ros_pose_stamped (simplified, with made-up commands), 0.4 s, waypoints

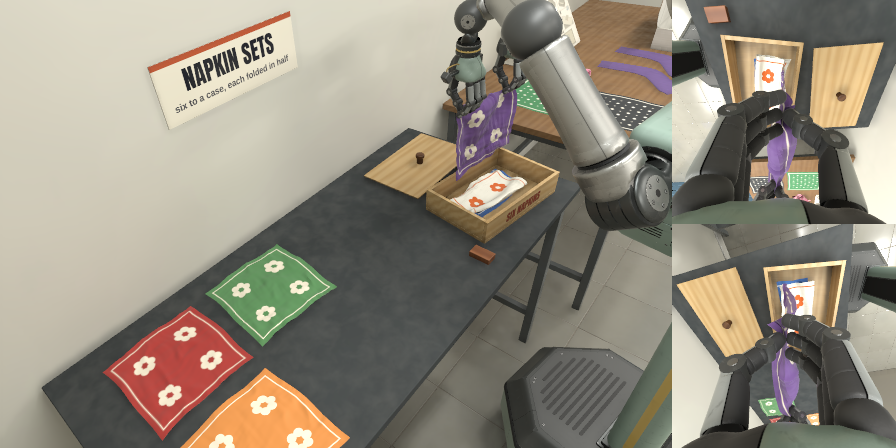R 562 -94 326, 0 0 -100, -100 0 0, 0, tips 0 -8 144, 23 7 146, 0 10 146, -23 7 146. L 564 97 326, 0 -1 -100, 100 1 0, 0, tips 0 8 144, 23 -7 146, 0 -9 146, -23 -6 145. Base. Camera -167 1051 934, 63 -44 -64, -63 -78 -9
right_pose: {position: {x: 0.5616, y: -0.0941, z: 0.3257}, orientation: {x: 0.708, y: -0.706, z: 0.001, w: 0.000}}
right_gripper: {position: 0.0000}
right_thumb: {thumb_x: 0.0000, thumb_y: -0.0075, thumb_z: 0.1438}
right_index: {index_x: 0.0230, index_y: 0.0067, index_z: 0.1459}
right_middle: {middle_x: 0.0000, middle_y: 0.0096, middle_z: 0.1459}
right_ring: {ring_x: -0.0230, ring_y: 0.0067, ring_z: 0.1458}
left_pose: {position: {x: 0.5636, y: 0.0968, z: 0.3259}, orientation: {x: 0.705, y: 0.709, z: -0.002, w: 0.003}}
left_gripper: {position: 0.0000}
left_thumb: {thumb_x: 0.0000, thumb_y: 0.0075, thumb_z: 0.1436}
left_index: {index_x: 0.0230, index_y: -0.0067, index_z: 0.1457}
left_middle: {middle_x: 0.0000, middle_y: -0.0092, middle_z: 0.1455}
left_ring: {ring_x: -0.0230, ring_y: -0.0064, ring_z: 0.1454}
base: {forward: 0.0000, left: 0.0000, turn_left: 0.000}

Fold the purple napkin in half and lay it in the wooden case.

right_pose: {position: {x: 0.5612, y: -0.0960, z: 0.3257}, orientation: {x: 0.708, y: -0.707, z: 0.000, w: 0.000}}
right_thumb: {thumb_x: 0.0000, thumb_y: -0.0044, thumb_z: 0.1425}
right_index: {index_x: 0.0230, index_y: 0.0064, index_z: 0.1458}
right_middle: {middle_x: 0.0000, middle_y: 0.0009, middle_z: 0.1420}
right_ring: {ring_x: -0.0230, ring_y: 0.0064, ring_z: 0.1456}
left_pose: {position: {x: 0.5632, y: 0.0948, z: 0.3263}, orientation: {x: 0.705, y: 0.709, z: -0.001, w: 0.003}}
left_thumb: {thumb_x: 0.0000, thumb_y: 0.0047, thumb_z: 0.1425}
left_index: {index_x: 0.0230, index_y: -0.0063, index_z: 0.1455}
left_middle: {middle_x: 0.0000, middle_y: -0.0010, middle_z: 0.1417}
left_ring: {ring_x: -0.0230, ring_y: -0.0060, ring_z: 0.1453}
base: {forward: -0.0001, left: -0.0005, turn_left: 0.000}
